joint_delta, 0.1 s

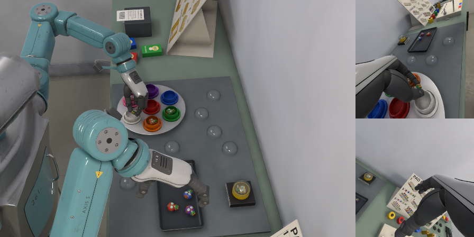R joints 127 27 -56 83 73 -115 48, 541 -171 1230, 0 0 -100, 100 0 0, 96, tips 15 -12 123, 21 106 124, 4 106 125. L joints 88 103 -73 132 111 -53 -5, 375 321 923, -14 -21 -97, -84 54 0, 5, tips 15 -32 125, 15 -61 126, 6 -44 71. Torso joints 197. Base. Camera 581 -563 1896, -5 66 -75, 100 6 0

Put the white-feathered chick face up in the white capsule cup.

R502499500498500499499500 L511530474476573482408495t500496500i500503499m500500500 T499 B500500500
